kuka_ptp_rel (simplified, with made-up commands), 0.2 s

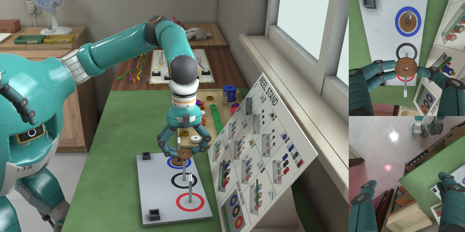R joints 163 85 -83 111 132 -111 -23, 379 -223 280, 0 0 -100, 0 100 0, 126, tips 0 -75 146, 12 74 147, -12 74 147. L joints 145 59 -103 84 -64 81 91, 590 137 97, 2 -3 -100, 76 65 0, 38, tips 0 27 129, 12 -27 131, -12 -27 131. Torso joints 292. Base. Camera 1009 -551 628, -49 74 -46, 84 54 -2

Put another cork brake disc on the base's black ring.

L: PTP_REL {A1 -0.27, A2 0.00, A3 -0.07, A4 0.21, A5 -0.18, A6 -0.34, A7 0.11}
L: GRIP(22.5)
